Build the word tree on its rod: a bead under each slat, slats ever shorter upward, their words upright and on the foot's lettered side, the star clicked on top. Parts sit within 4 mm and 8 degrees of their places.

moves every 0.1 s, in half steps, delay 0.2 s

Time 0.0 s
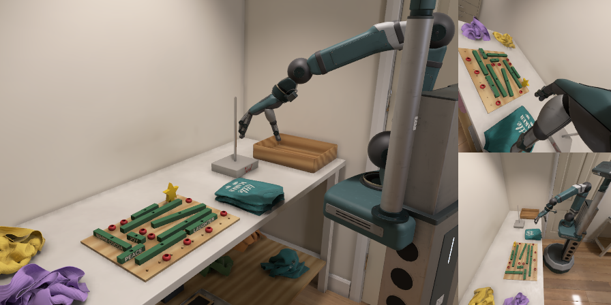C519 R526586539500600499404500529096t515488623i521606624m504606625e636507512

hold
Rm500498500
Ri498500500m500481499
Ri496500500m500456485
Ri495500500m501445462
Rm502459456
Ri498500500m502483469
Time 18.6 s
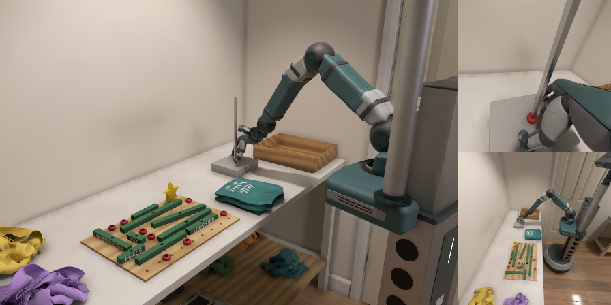C519 R507640637453588493486500599044t515507620i515588621m506543574e576528568

Rt498485502i500511502
Rt502489500i500509499
Rt500494499i500505499
hold
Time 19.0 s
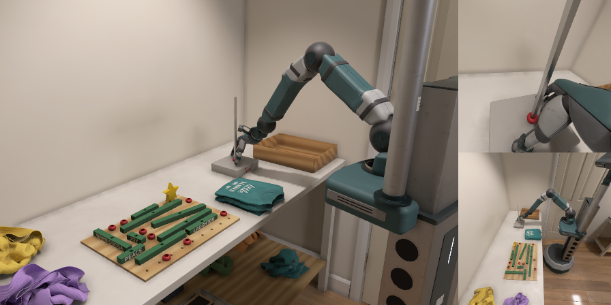C519 R507640637453588493486500599068t515490623i515602624m506543574e576528568

Rt499499500
hold
R504494501t500515502i500491502
R514484498500500498500t500512502i500488502
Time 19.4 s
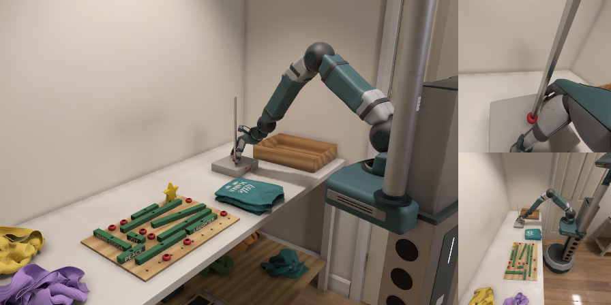C519 R507640637453588493486500599073t515487623i515606624m506543574e576528568

R531466494499500494500t500512501i500487501
R552446489495500489500t500507500i500489500
R568428487494502487500i500489500
R578420486494504487500t500503498i500489500
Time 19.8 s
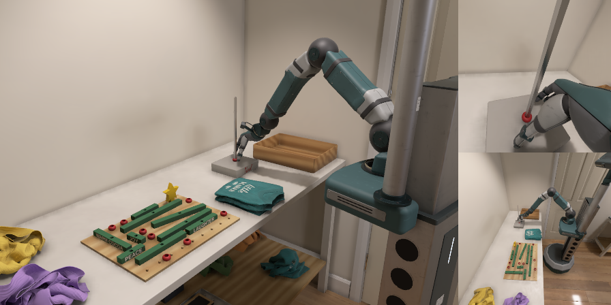C519 R512635636456589493486501599051t515502627i515592626m506543574e578525567

R581418485493504489500t500508499i500489500
R580420486493506489500t500511500i500488500
R582418487493506489500t500512500i500488500
R582418487493506491500t500511500i500494500
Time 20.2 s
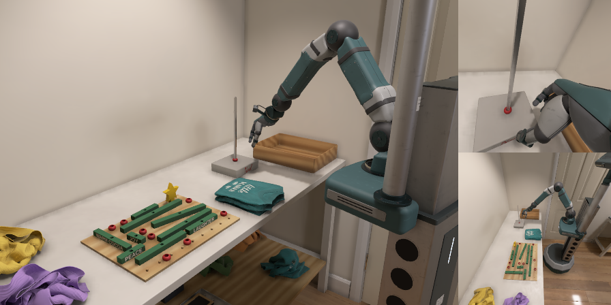C519 R530617632463592490489507599034t515510624i515576626m506543574e593508555

R583418485495506491500t500509500i500494500
R583418485497506492500t500510500
R582416487497504492500t500500499i500496499
R582416487499504492500t500504499i501492498m500500498
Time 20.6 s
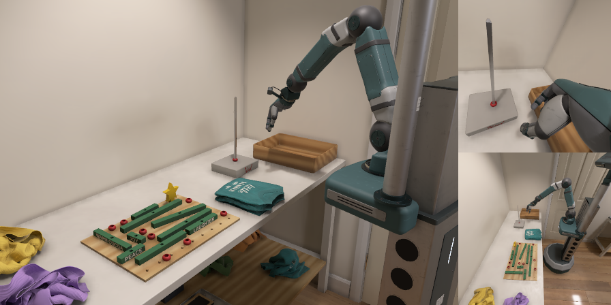C519 R547600629468594489494510599018t515523624i515567626m506543574e605499542

R582416487499504492500t500501500i500499500m500500501
R582416487501502490500t500504500i500497500m500501500
R580414486501502490500t500505499i500497499m500500497
R581414485501500490500t500501500i500502500m500500501
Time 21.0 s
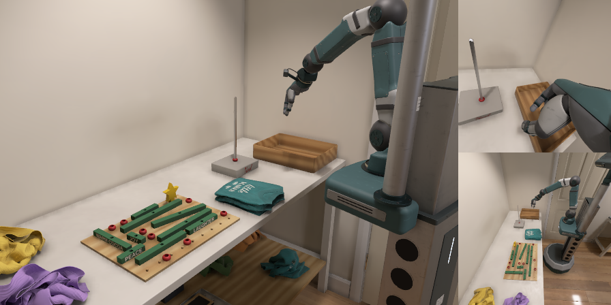C519 R561585626472595490498510599013t515525624i516563625m506543573e613496532

R578416486504500488500t500501500i500501500m500500501
R572424487504498488500t500504500i500498500m500500499
R562434490503498490500m500500497
R545452494501498492500t500500501i499503501m500500501
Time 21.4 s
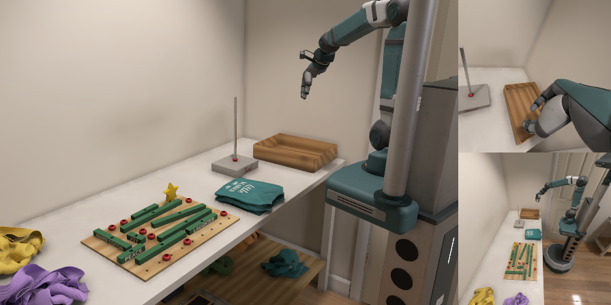C519 R579566622480598492498507600010t515528624i516562625m507544573e621494515

R531470496
R516488500500500498500
R506496501t500499500
hold
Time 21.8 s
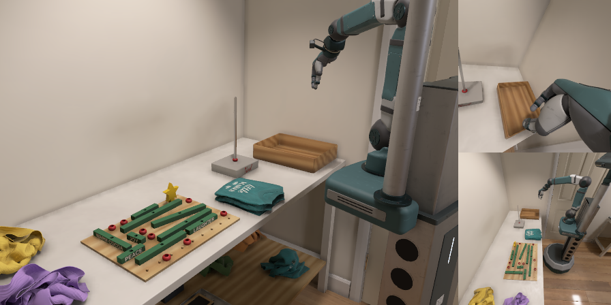C519 R586559621483598493498506600011t515528625i515565626m507543574e622494511

hold
B500500501
B499500505
B498500512
B497500520
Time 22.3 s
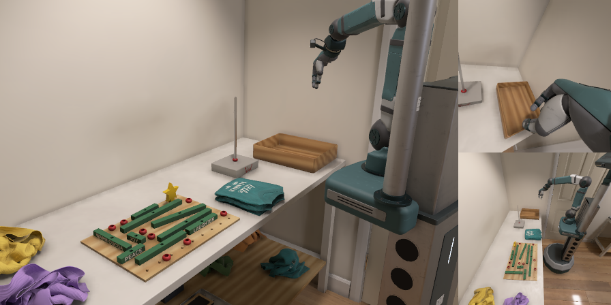C519 R585559621483598493498506600011t515528624i515565626m507544574e622494510

B496500528
B495500535
B494500542
R498500500 B494500548
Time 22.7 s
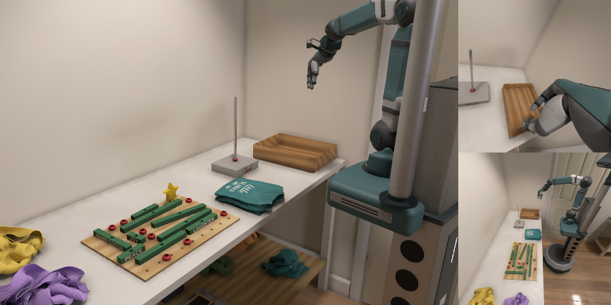C519 R579559617484598492492506599011t515528624i515565626m507544574e622494509

B493500554
B492499560
B490499565
R500498498 B490499569
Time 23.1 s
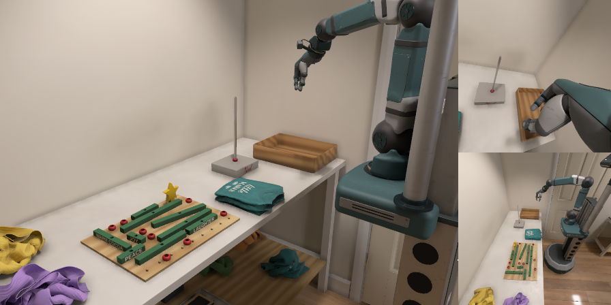C519 R563559605485598490475506597011t515528624i515565626m507544574e624494506

B489499573
B489499578
B488499582
B488499584
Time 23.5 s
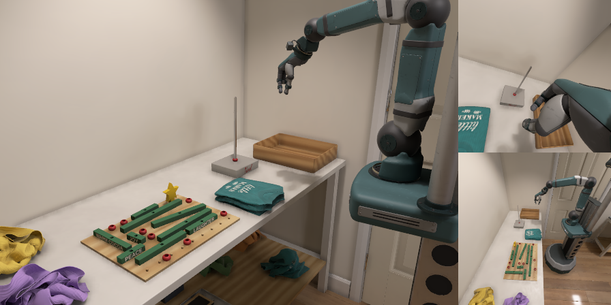C519 R549559588487598487458507590011t515528624i515565626m507544574e626494502

R500500500500498500500 B488499586
B488499587
B488499588
R500500500500500500500 B488499588
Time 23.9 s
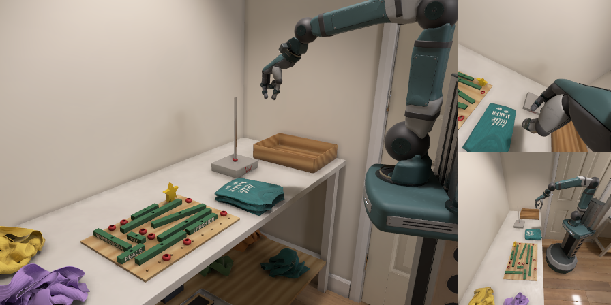C519 R533559558492598484434506575011t515528624i515565626m507544574e631494497

B488499587
B488499586
B488499584
B488499581
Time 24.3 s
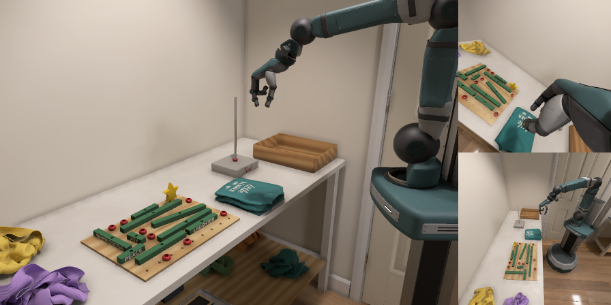C519 R526559529496598483417506556011t515528624i515565626m507544574e637494494

B489499578
B489499574
B490499570
B491499566
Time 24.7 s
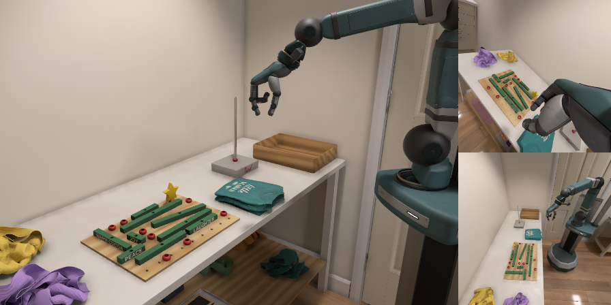C519 R527559501500598482407506536011t515528624i515565626m507544574e642494493

B492499560
B492499554
B493499548
B494499541
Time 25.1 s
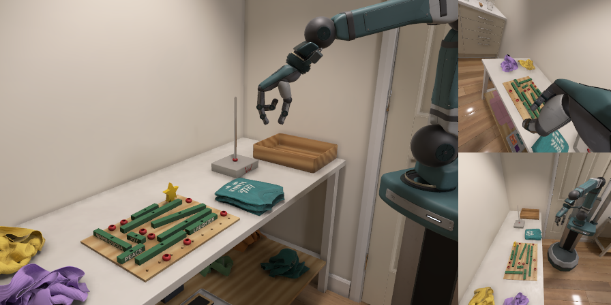C519 R532559480503598483402506518011t515528624i515565626m507544574e647494493

R500500500 B495499535
R500500502 B496499528
R500500502 B497499521
B499499513
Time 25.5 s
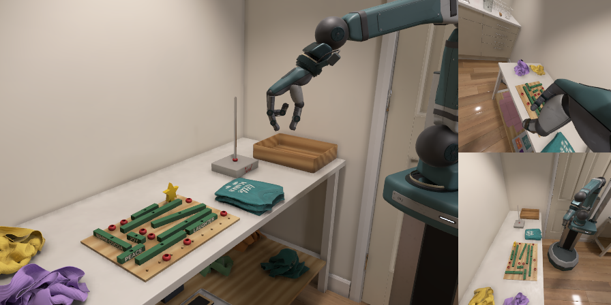C519 R536559469505598483401506508011t515528624i515565626m507544574e650494493

hold
B505500501
B515500500
B529500501
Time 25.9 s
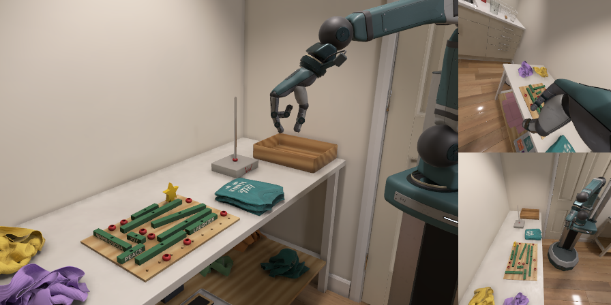C519 R537559466505598483400506506011t515528624i515565626m507544574e650494493

B541500503
R496502499 B550500505
B558500504
B563500503
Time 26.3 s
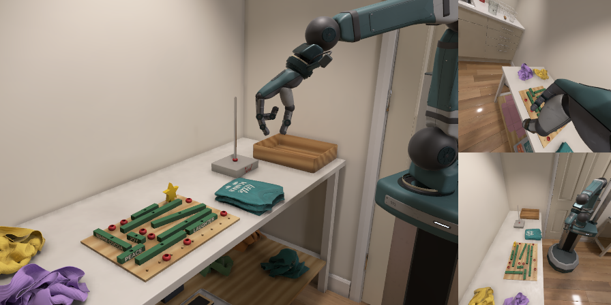C519 R526559460505598483400506506011t515528624i515565626m507544574e641494487

B567500503
B568501503
B566501503
B561501501
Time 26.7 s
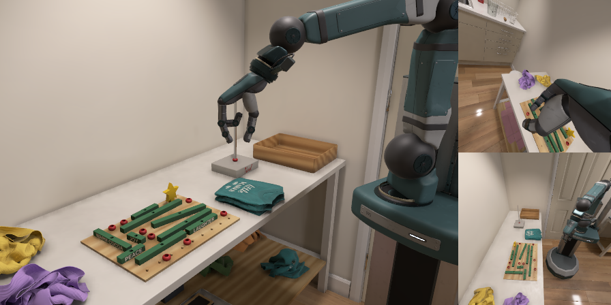C519 R504559445505598483400506506011t515528624i515565626m507544574e620494473

B554500499
B546500499
B535500500
B523500501
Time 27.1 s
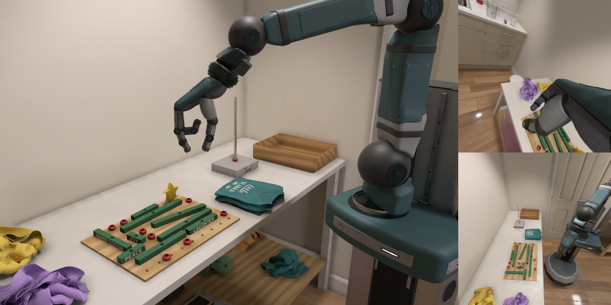C519 R482559430505598483400507506011t515528624i515565626m507544574e595494456

B511500500
B503500496
B501500488
B502500478
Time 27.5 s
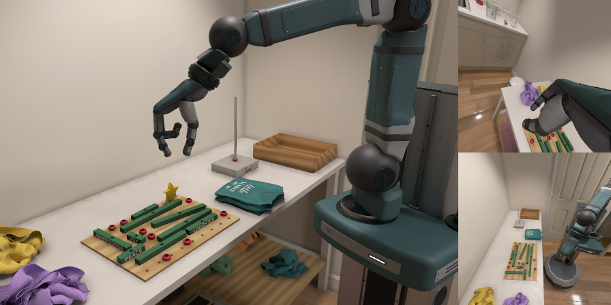C519 R477559426505598483400506505011t515528624i515565626m507544574e590494453

B504500469
B505500462
R500500502500502500500 B506500455
B507500448
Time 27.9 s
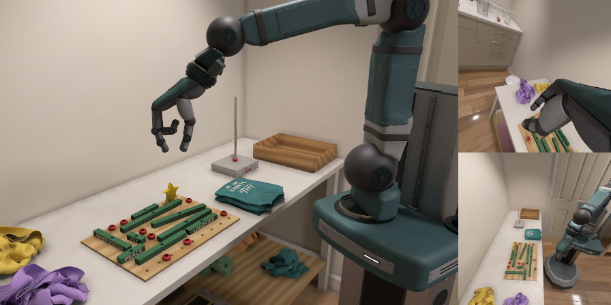C519 R473559435504598483401506513011t515528624i515565626m507544574e588494452

B508500442
R500500500500500500500 B509500436
B510500430
R500500502 B510500425
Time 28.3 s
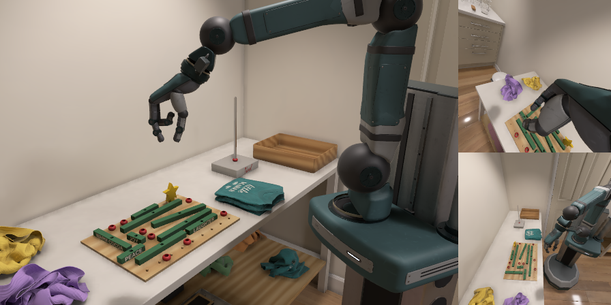C519 R468559454501598482405506530011t515528624i515565626m507544574e584494452

B511499421
B511499418
B512499415
B512499415
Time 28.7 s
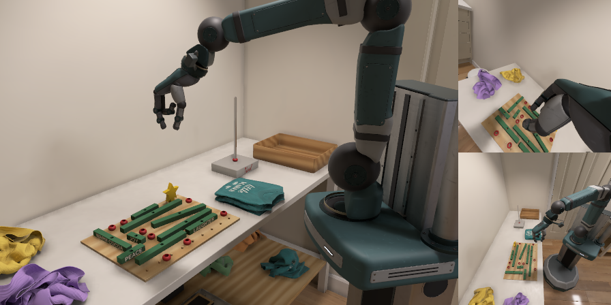C519 R466559477497598482412506548011t515528624i515565626m507544574e580494453

B512499414
B512499414
B512499415
B512499418
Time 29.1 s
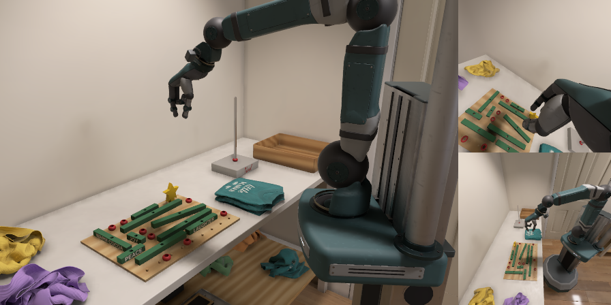C519 R471559510493598484429506570011t515528624i515565626m507544574e573494456

B511499421
B511499424
B510499429
B509499434
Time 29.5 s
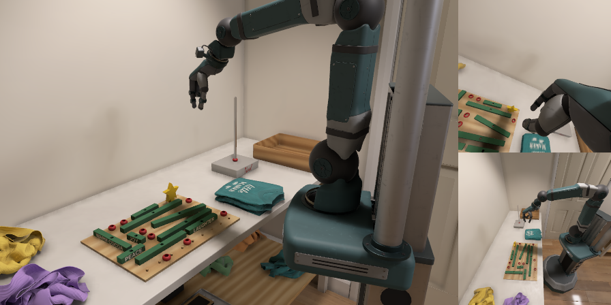C519 R481559536489598486447506585011t515528624i515565626m507544574e568494459

B508499440
B508499447
R500500500 B507500454
B505500461
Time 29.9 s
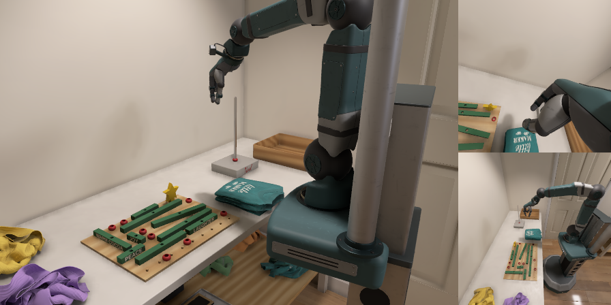C519 R494559554487598488463506593011t515528624i515565626m507544574e565494462

B504500469
B503500478
R498500500 B502500486
hold
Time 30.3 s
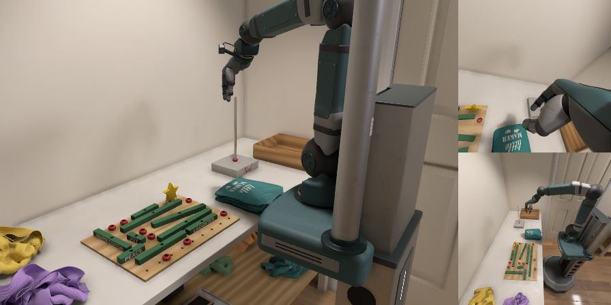C519 R501559562486598489472506596011t515528624i515565626m507544574e564494464

hold
hold
R498502500500498498500
R492508497501490494500
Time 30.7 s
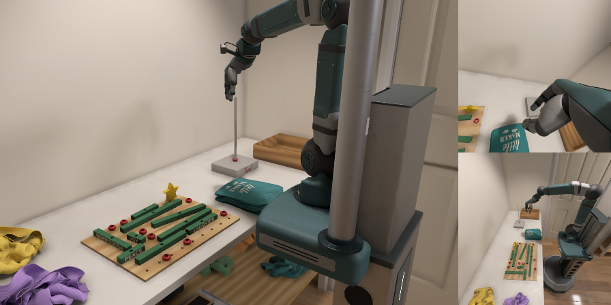C519 R502559563485598489473506596011t515528624i515565626m507544574e564494465

R485520492502476488500
R474536484503458478500
R462548479504442470500
R455556478502432466500
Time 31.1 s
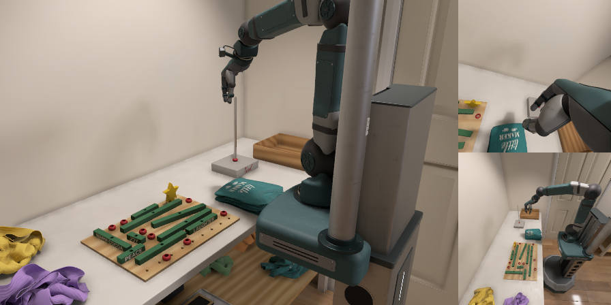C519 R499563561496599489458508590011t515528624i515565626m507544574e562494467

R451560477499430464500
R449560475497428465500
R449560473497426465500
R449560473494426467500
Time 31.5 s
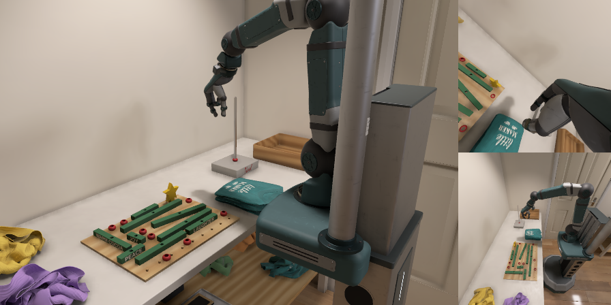C519 R491575557526596495423524560011t515528624i515565626m507544574e555494477

R451560475492428469500
R451560475490426468500
R451558475488426470500
R451558473486426472500
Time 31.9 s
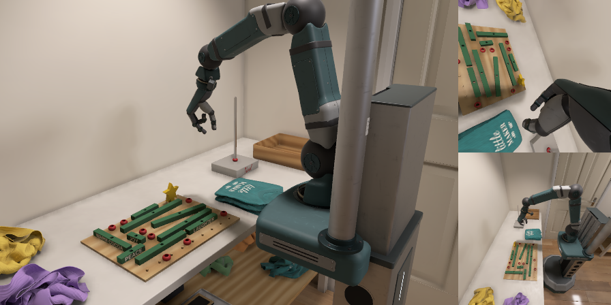C519 R482587553547588510412546512011t515528624i515565626m507544574e543498488

R453560476483426474500
R455560476481426475500
R457558476481424477500
R459558476477424477500
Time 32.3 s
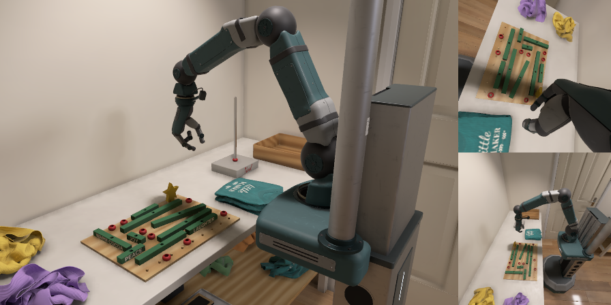C519 R473599548553580528430560461011t515528624i515565626m507544574e527506497

R458558478475426478500
R458558478472428480500
R458558478472428484500
R461556477470428486500
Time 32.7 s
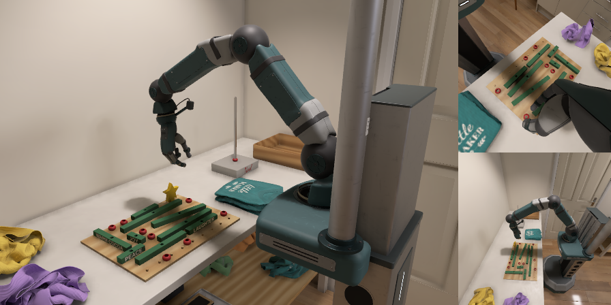C519 R463611544546578542472557423011t515528624i515565626m507544574e512517502

R461556477465428487500
R459558476463428489500
R459558474461430491500
R459558472458430494500
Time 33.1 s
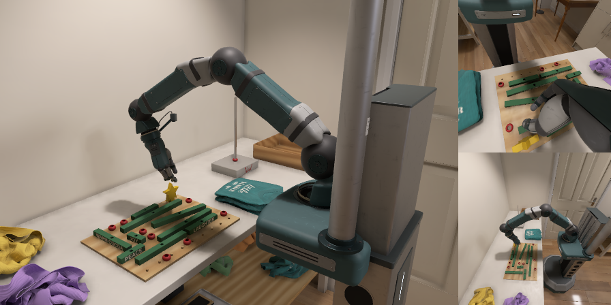C519 R455622539533584543516540410011t515528624i515565626m507544574e502528503

R459558472458432496500
R463554473460438499500
R467548475464446501500
R476536481471460502500
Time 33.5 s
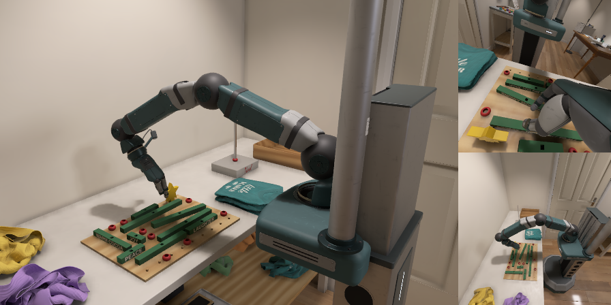C519 R446634533519594529560512421011t515528624i515565626m507544574e491544504

R486524486482474502500
R493512493492486503500
hold
R500500502500500500500
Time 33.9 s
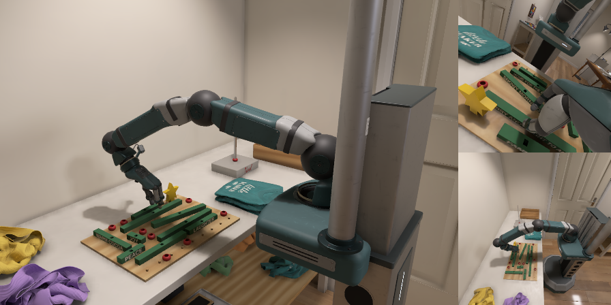C519 R441642529512598515579500439011t515528624i515565626m507544574e486556503

hold
hold
hold
hold
